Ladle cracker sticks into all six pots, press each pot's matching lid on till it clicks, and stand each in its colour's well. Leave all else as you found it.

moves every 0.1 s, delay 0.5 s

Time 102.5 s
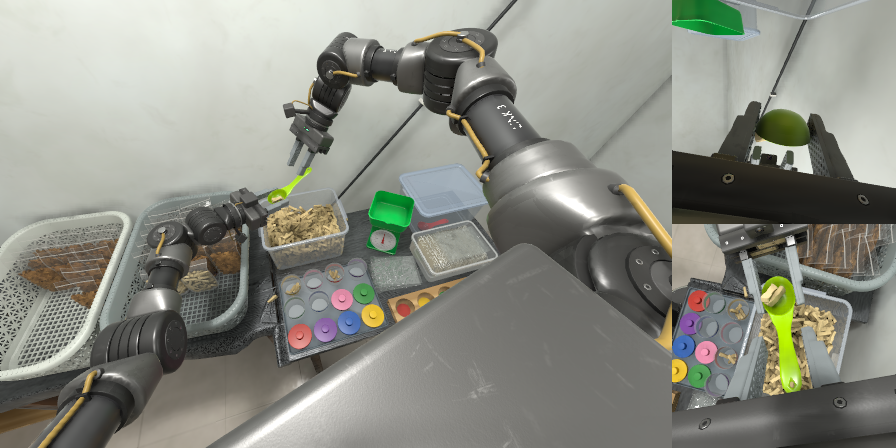C552 R472618387452583470435490576034e549546362 L462632380572521566435486575045e423611274 E470552

R499509499
hold
R500502499
R500500500
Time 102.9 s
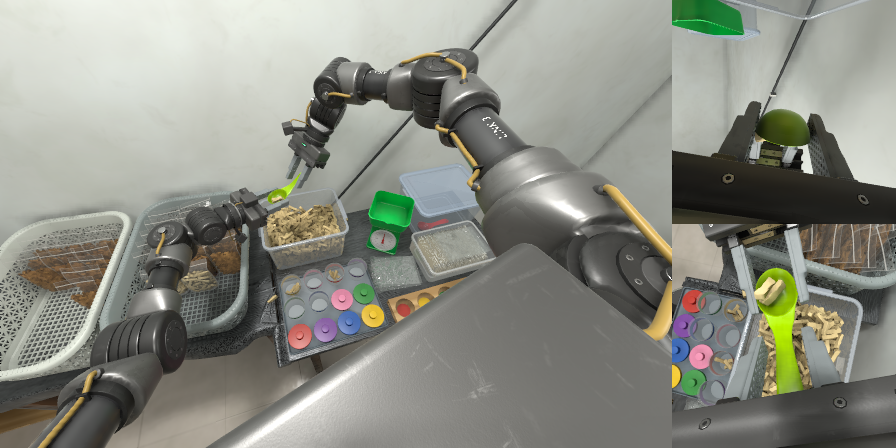C552 R470627386452582469435491576034e547551363 L462632380572521566435486575045e423611274 E470552

hold
hold
R499498500500501498500
R499497501501501497500
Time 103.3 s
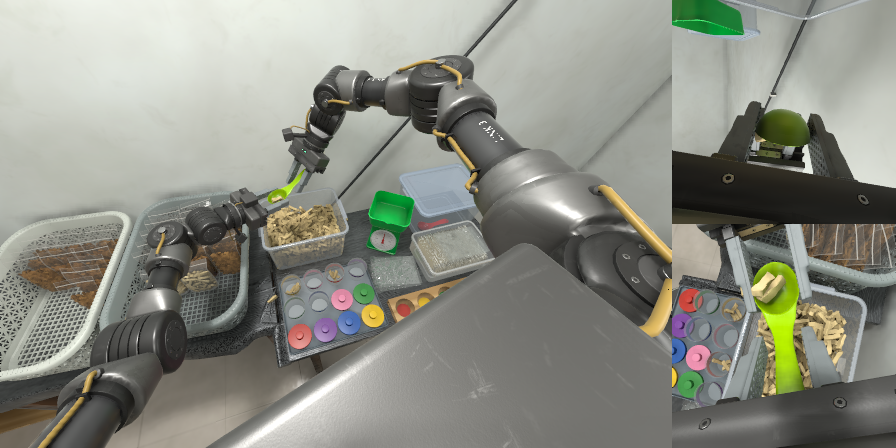C552 R470629385452582469435491576034e547553363 L462632380572521566435486575045e423611274 E470552

hold
hold
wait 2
R500499500500500500492
hold
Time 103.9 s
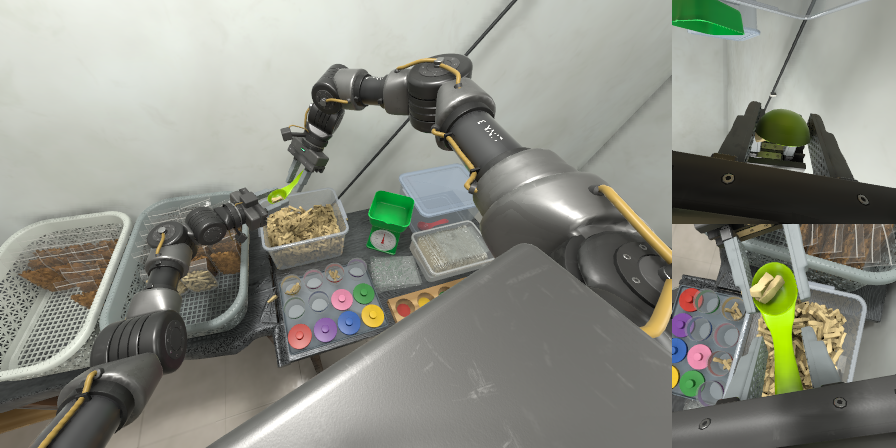C552 R470628386454584470436492576034e545551362 L462632380572521566435486575045e423611274 E470552

hold
R500500499500500500492
hold
R500500500500500500492
